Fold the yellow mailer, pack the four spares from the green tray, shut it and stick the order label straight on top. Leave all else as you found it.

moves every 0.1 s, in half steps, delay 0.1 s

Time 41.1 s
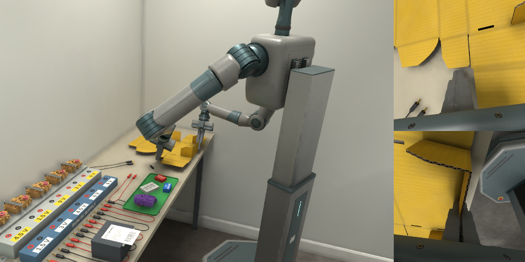C522 R518711690486587453596500471003e601653679 L462712655481589541593530477000e467621550

R504502498502500499500 L507490512498500501500
R502506495504500498500 L507486510489498505500
R501508493507498497500 L507484510479496507500
R499510494507498497500 L508482514467494510500
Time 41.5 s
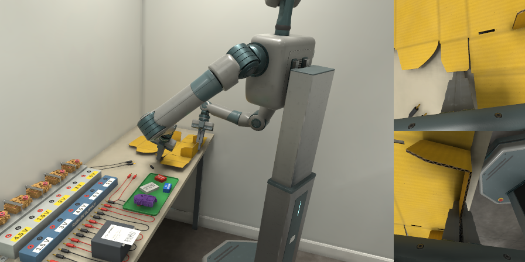C522 R518711690486589456596500470003e602653678 L463712657479590538592531477000e467622554

R500508496508498499500 L511478519461494510500
R500506496 L515472530461496510500
L518466542465496511500
L526470561476498506500
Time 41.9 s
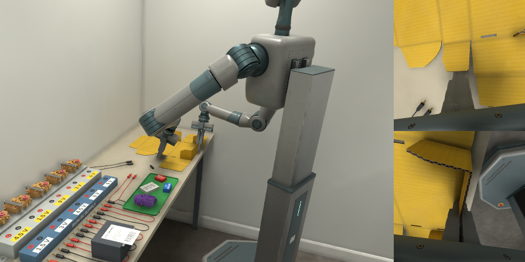C522 R518713690487591460595500469003e603654677 L463708660472595517591531474000e466622571

L533480575
L535492585
L532504584
L528516579e532506584
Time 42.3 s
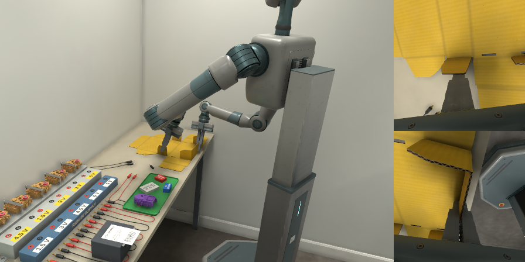C522 R518713690487591460595501470003e602654677 L468706673471595509591531472000e470623587

L525528568
L520536550
L512536534
L507526517
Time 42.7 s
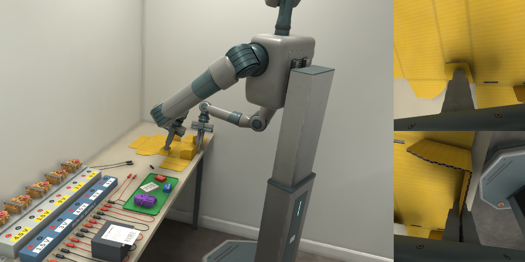C522 R518713690487591460595501470003e602654677 L471711684471595509591531472000e476625598

hold
hold
hold
L497494499501500487540
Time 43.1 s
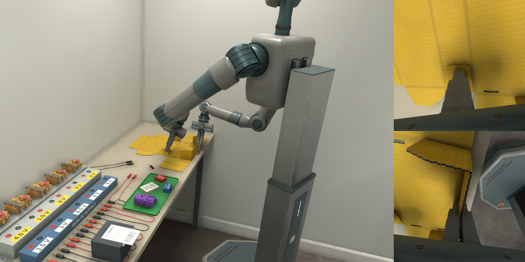C522 R518713690486591460595501470003e602654677 L472713685471595509591531472000e477625599

L492488497503502472540
R502506499 L492484492507502460540
R499512498 L495488478510504457540
L483488451516504461540
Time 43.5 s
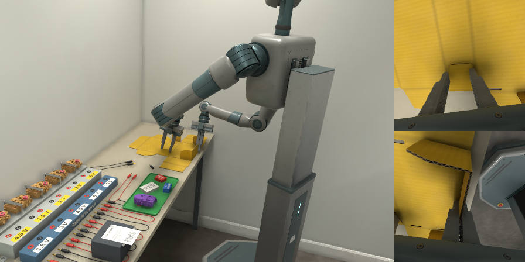C522 R518713690487591460596501471003e602653677 L471711685486598511594517472055e472623594

L478490424517502464507
L495486428511502476500
L517474453502500488500
L536460478495502498500
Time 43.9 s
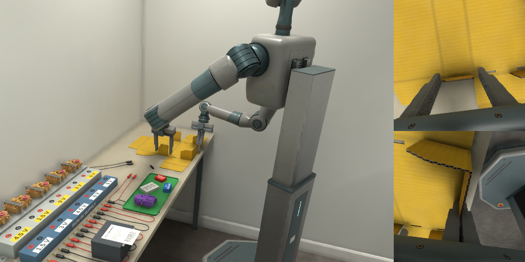C522 R518713690487591460596501471003e602653678 L468709674505598519596501471077e467622578

L544454485488500503500
L555456485486500502500
L561462485486500502500
L568472481485502500500
